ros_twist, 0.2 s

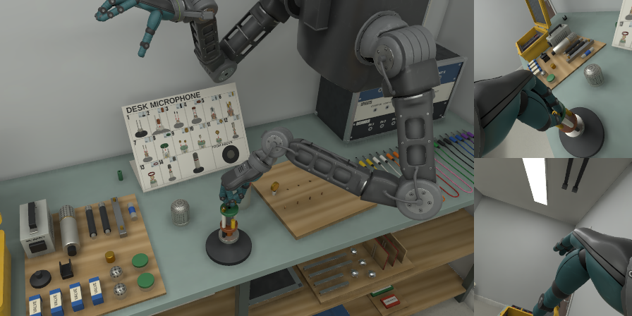R 582 -62 629, 76 30 -57, 61 -7 79, 96, tips 15 -12 123, 21 106 124, 4 106 125, -13 107 122. L 376 111 186, 1 0 -100, -99 17 -1, 3, tips 15 -37 125, 24 -54 126, 6 -55 125, -10 -43 56. Base. Camera 734 885 1009, -33 -71 -62, -91 41 2

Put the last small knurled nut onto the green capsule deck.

right_twist: {linear: {x: 0.000, y: 0.000, z: 0.000}, angular: {x: 0.00, y: 0.00, z: 0.00}}
right_gripper: {position: 0.096}
right_thumb: {thumb_x: 0.000, thumb_y: 0.000, thumb_z: 0.000}
right_index: {index_x: 0.000, index_y: 0.000, index_z: 0.000}
right_middle: {middle_x: 0.000, middle_y: 0.000, middle_z: 0.000}
right_ring: {ring_x: 0.000, ring_y: 0.000, ring_z: 0.000}
left_twist: {linear: {x: -0.002, y: -0.001, z: -0.001}, angular: {x: 0.00, y: 0.00, z: 0.00}}
left_gripper: {position: 0.000}
left_thumb: {thumb_x: 0.000, thumb_y: 0.000, thumb_z: 0.000}
left_index: {index_x: 0.000, index_y: 0.000, index_z: 0.000}
left_middle: {middle_x: 0.000, middle_y: 0.000, middle_z: 0.000}
left_ring: {ring_x: 0.000, ring_y: 0.000, ring_z: 0.000}
cmd_vel: {linear: {x: 0.000, y: 0.000}, angular: {z: 0.00}}
